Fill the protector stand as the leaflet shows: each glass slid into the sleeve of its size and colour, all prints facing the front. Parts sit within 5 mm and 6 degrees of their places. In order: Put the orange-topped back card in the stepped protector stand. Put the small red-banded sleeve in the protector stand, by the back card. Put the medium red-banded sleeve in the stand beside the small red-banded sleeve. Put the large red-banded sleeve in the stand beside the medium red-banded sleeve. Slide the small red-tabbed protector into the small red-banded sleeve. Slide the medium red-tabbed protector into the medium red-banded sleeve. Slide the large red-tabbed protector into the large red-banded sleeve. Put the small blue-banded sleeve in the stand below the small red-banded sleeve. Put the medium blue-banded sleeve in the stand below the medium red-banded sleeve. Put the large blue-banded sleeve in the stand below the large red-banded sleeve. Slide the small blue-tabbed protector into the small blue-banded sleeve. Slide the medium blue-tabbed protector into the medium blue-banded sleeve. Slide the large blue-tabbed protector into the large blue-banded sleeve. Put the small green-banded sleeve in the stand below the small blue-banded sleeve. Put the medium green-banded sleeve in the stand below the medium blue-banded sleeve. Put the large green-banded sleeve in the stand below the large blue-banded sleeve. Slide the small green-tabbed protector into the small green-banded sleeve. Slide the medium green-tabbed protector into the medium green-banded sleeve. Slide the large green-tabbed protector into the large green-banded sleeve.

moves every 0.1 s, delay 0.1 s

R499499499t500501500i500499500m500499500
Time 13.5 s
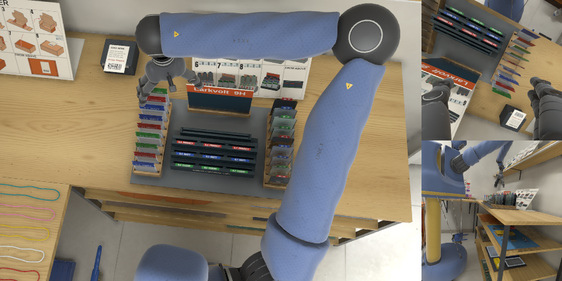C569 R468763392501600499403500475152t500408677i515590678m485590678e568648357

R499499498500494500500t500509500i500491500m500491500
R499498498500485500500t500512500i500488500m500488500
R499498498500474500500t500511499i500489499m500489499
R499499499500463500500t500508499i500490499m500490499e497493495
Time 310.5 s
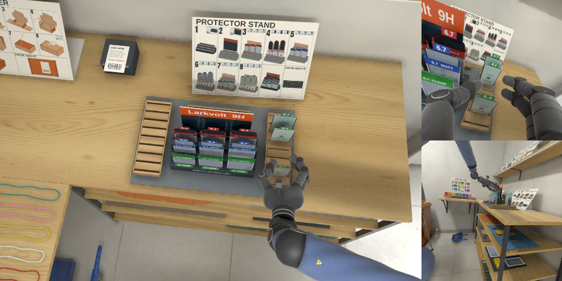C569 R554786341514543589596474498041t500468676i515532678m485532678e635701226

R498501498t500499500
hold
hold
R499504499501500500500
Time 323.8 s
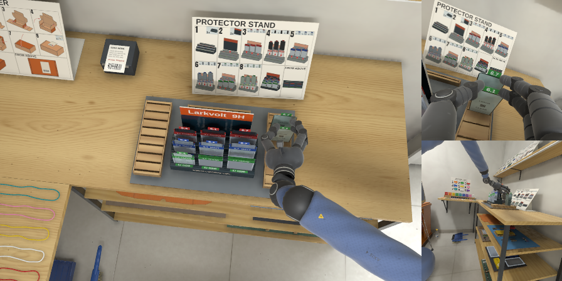C569 R557788372514540591596473497029t500474677i515524678m485526678e631709235

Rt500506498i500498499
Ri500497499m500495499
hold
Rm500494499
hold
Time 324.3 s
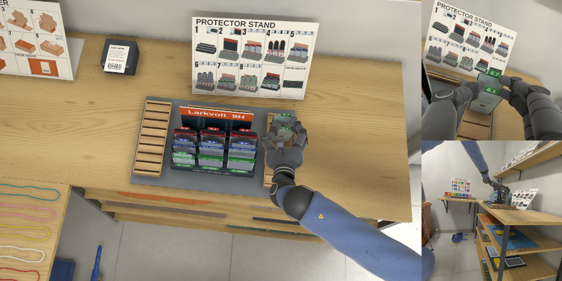C569 R557788372514540591596473497026t500476676i515522677m485526678e631709235

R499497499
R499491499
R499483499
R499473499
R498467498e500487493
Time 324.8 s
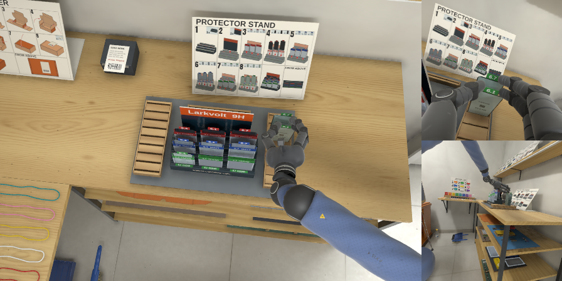C569 R557782372514540591596473497023t500477676i515522677m485524678e631706234

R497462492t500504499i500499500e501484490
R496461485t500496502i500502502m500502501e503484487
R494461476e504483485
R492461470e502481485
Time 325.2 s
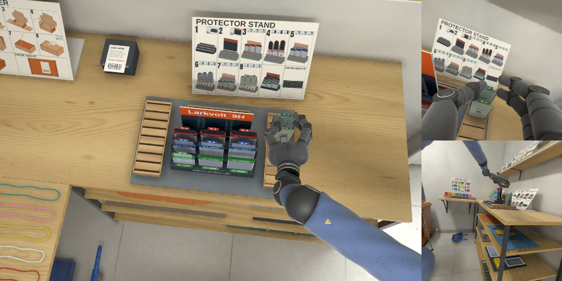C569 R556767366514540591596473497024t500477676i515523678m485522678e632698228

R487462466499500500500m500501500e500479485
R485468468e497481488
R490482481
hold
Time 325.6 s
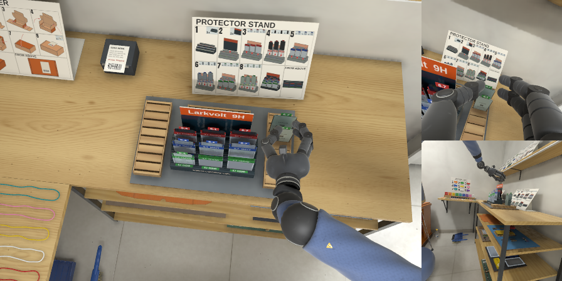C569 R552754354513540591596474498026t500475677i515524679m485523678e631690222

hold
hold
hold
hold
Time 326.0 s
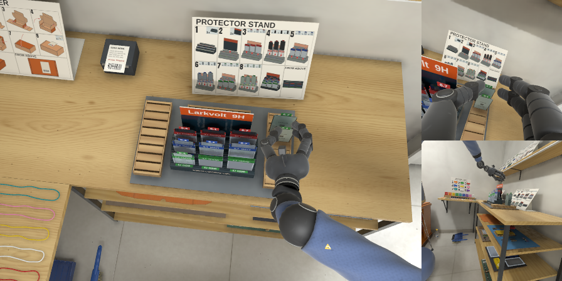C569 R552755355514540590596474497026t500475677i515524679m485523678e631690223

R502507505t500492500i500507500m500508500
R505517513t500491500i500509500m500509500
R508526520499500500500m500508500
R508529523
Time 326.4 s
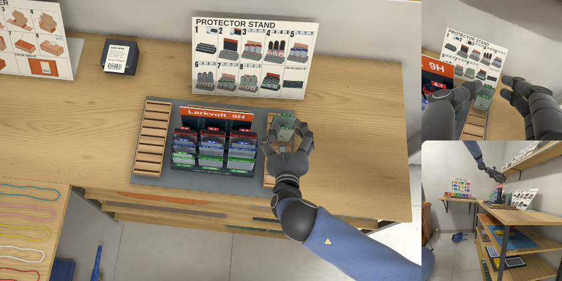C569 R554761360514541590596473497041t500467677i515531679m485531678e631694226

R508532523e502521513
R506533522500500500500
R503530519
R502528514
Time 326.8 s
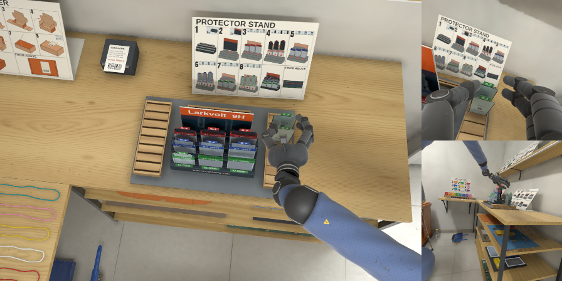C569 R557776370514542590596473497044t500466677i515533679m485532678e631702232

R501521507
R500514501
R499506498
hold
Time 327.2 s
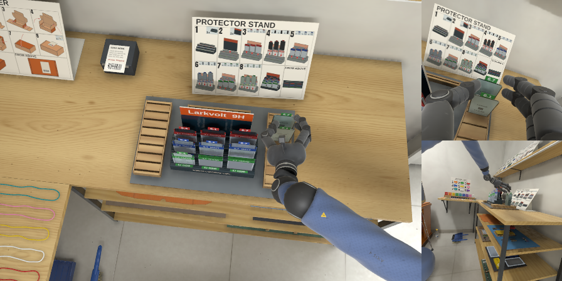C569 R558783372514542590596473497044t500466677i515533679m485532678e631706234

R498498499
R498498499499500500500
hold
R499498499
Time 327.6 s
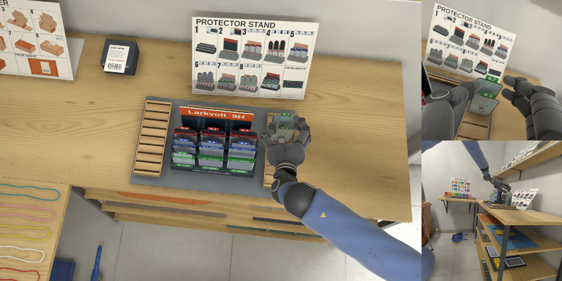C569 R557783372514542589596474498044t500466677i515533679m485532678e631706234

R499499499
R499504499502500500500
R499509498503500500500t500503500i500497500m500497500
R500511498t500504499i500497499m500497499
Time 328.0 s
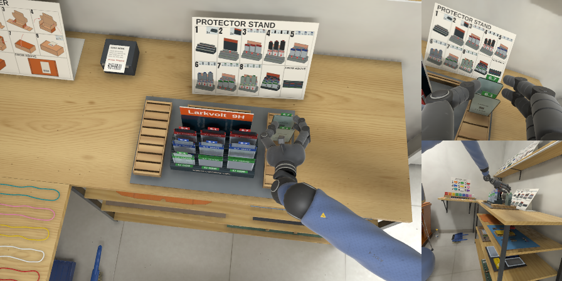C569 R557785372514541590596474497043t500467677i515532679m485532678e631708234

R499510498t500502500m500497500
Rt500501500
R498500499i500499500
hold
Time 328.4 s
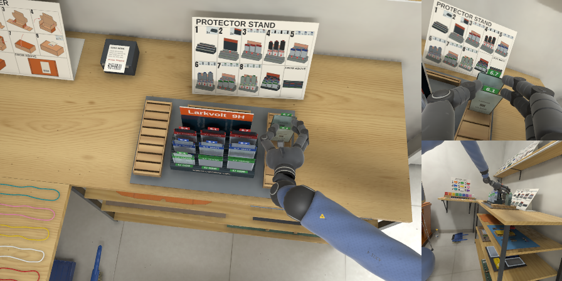C569 R557788372514540591596474497038t500469677i515530678m485529678e632709235

Rt500505500i500496500m500495500
Ri500496500
Rt500505500i500496500m500495500
Rt500501500i500500501m500499500
Rt500504499i500499500m500497499
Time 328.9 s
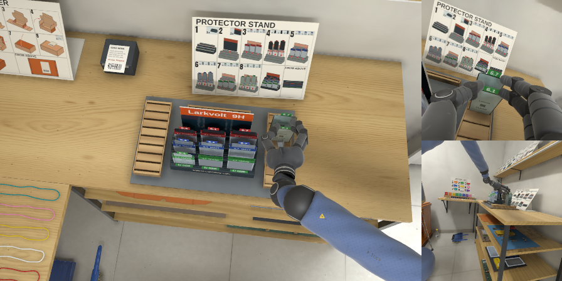C569 R557788372514540591596474497030t500473677i515526678m485526678e631709235

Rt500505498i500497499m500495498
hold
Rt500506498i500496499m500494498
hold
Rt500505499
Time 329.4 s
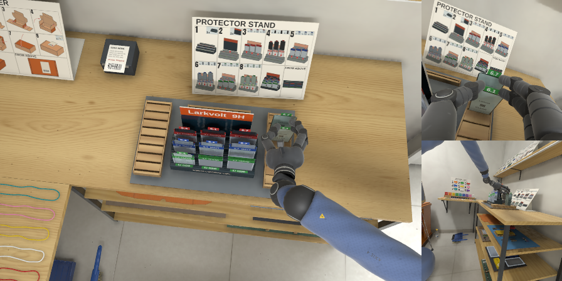C569 R557788372514540591596474497026t500476676i515522677m485526678e631709235

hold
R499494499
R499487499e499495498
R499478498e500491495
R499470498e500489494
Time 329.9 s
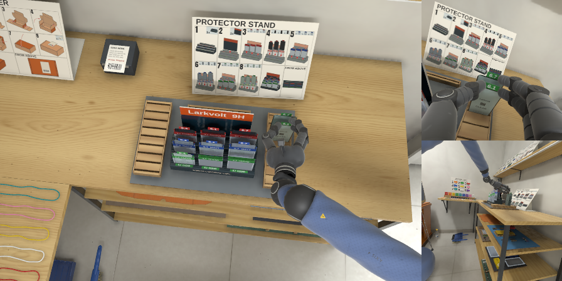C569 R557784372514540591596474497020t500479675i515522677m485521677e631707234

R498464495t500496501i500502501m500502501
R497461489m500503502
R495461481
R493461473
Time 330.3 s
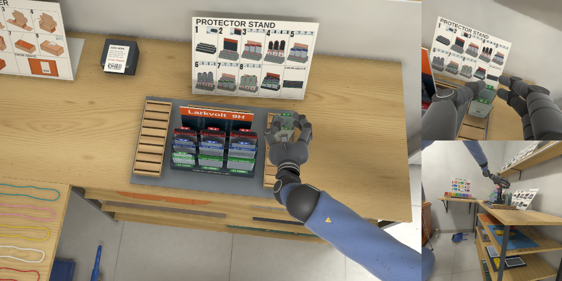C569 R557769368513540591596474497025t500476676i515523678m485523678e632700229

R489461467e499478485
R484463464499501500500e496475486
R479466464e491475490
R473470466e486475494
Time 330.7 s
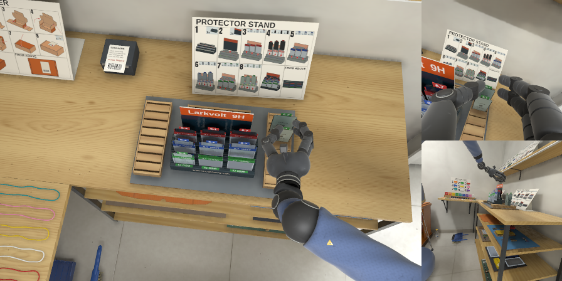C569 R551753353513540591597474497025t500475676i515523678m485523678e631689222

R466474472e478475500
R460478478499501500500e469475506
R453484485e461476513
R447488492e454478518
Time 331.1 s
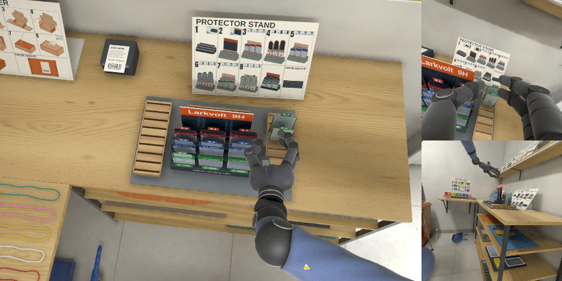C569 R535744344514541590597474497025t500475676i515523678m485523678e618678224

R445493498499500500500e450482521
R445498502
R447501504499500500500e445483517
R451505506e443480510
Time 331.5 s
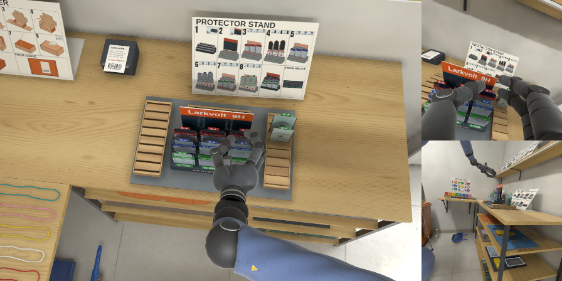C569 R513744345514542590597474497025t500475676i515523678m485523678e595670232

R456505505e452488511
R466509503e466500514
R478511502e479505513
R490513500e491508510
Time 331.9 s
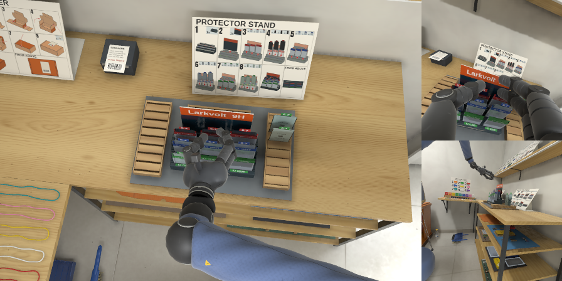C569 R498748347514542590597474497025t500475676i515523678m485523678e578666236

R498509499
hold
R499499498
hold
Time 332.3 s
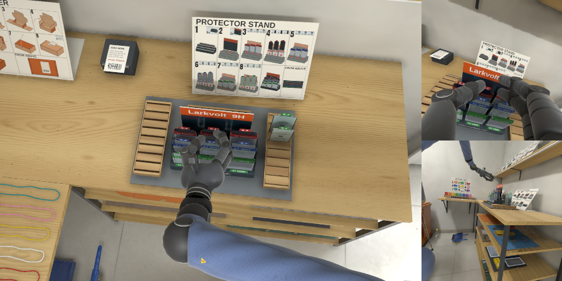C569 R498750347514542590597474497025t500475676i515523678m485523678e578667237

hold
R510501502t500491500i500509500m500509500
R523503506
R535506508
